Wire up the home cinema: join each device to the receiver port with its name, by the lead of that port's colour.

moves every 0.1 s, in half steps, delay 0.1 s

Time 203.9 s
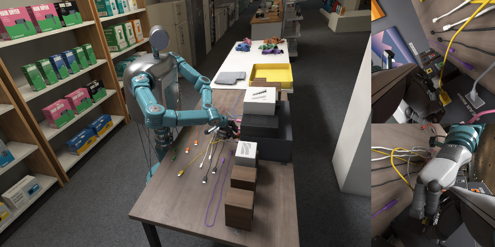C533 R550682491558578478529506596018t518524606i517570607m507544569e450625464 L545682493586534463539500592009t518470606i518436608m507457574e515648603

R448432474502520500500i500499500 L512482579500498502500e554502576
R430436458502532500500 L528482602500496504500e560500595
R413450445502540500500m500500501 L529474610502494506500e556492600
R401472438502546500500 L525460610503488510500e548480590
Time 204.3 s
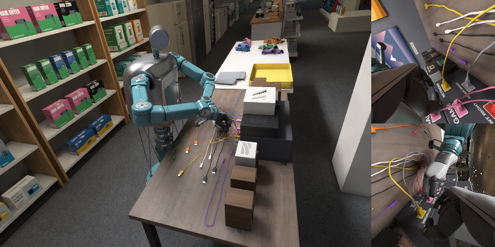C533 R539669486555578470542505591017t517524606i517569607m507543573e436617460 L545676508586535464538500592009t518470606i518436608m507457574e525648617

R396492436502552500500 L523450607505480514500e539470579
R396508436502556500500 L521454609505476518500e530470574
R398518436502558500500 L519466613506472522500e524478574
R400520436502558498500 L518478619506470524500e516484575
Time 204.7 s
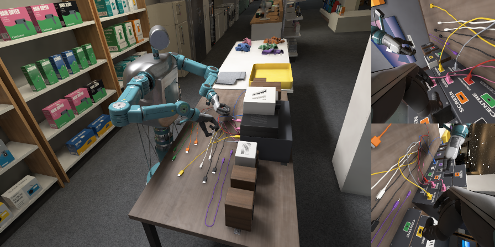C533 R516666471541578453572504569017t517524606i517569607m507543574e412615460 L550667531586545475527500596009t518470606i518436608m507457574e534642636

R403520438500558498500 L518486619506468524500e508488578
R403520438500558498500 L520490619504466526500e502488578
R403522438500558498500 L520494621502464528500e499488580
R403528438500558500500 L520496621500462530500e495488585
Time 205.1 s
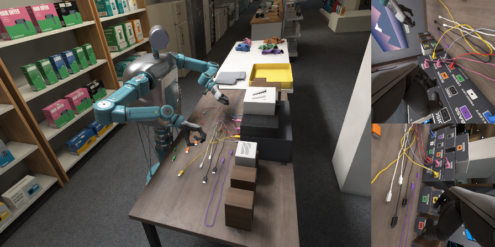C533 R494670457519578440594502533017t517524606i517569607m507543574e394613465 L553664558580560496505500600009t518470606i518436608m507457574e536639653

R403534438500558500500 L518496621498462530500e489486587
R407548441500554498500 L518496621496462528500e481484592
R411560445500550498500 L520496621494462529500e474478596
R424574452500544500500e494512502 L520496621492462529500
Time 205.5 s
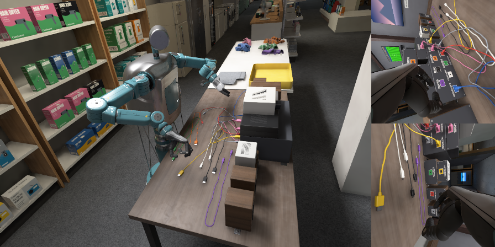C533 R473678444494578438600501492017t517524606i517569607m507543574e384613471 L555664584564575514479500598009t518470606i518436608m507457574e533636672

R439582461500538500500e509520493 L520496621490464527500
R458572471498526500500e519512486 L518496621490466525500
R472554482498516500500e525502484 L518498621490468523500
R485528493500508500500 L518504621490470521500
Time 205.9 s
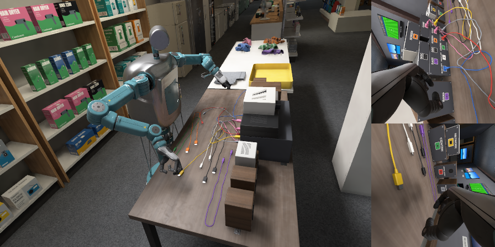C533 R458694435478578441594500465017t517524606i517569607m507543574e385616470 L558663611543588522454500589009t518470606i518436608m507457574e523630694

R494510498 L518512619488472519500
L515522613489476515500
L514532603491480513500
L511536579493486509500
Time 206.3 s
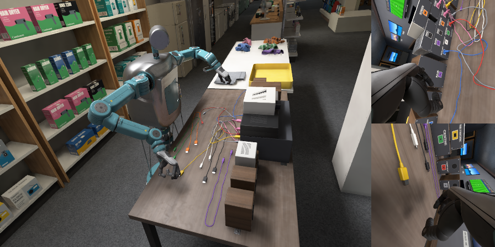C533 R456698434476578442592500462017t517524606i517569607m507543574e387616469 L560666636526594521437500578009t518470606i518436608m507457574e505619712

L506532554497492506500
L504520526498496502500
L503508508
hold
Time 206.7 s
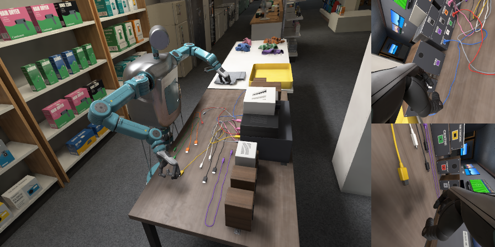C533 R456698434476578442592500462017t517524606i517569607m507543574e387616469 L562672648520596519432500573009t518470606i518436608m507457574e496614717

hold
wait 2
L498498500
hold
hold
